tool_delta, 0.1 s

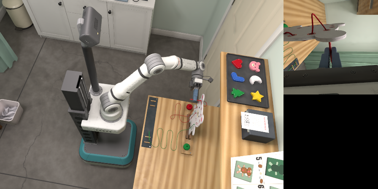R 414 1269 638, -16 18 -97, -2 -98 -18, 5. Base. Camera 1615, 6 89 46, 100 -7 0

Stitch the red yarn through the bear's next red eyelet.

R517500499500500500501 B500500500
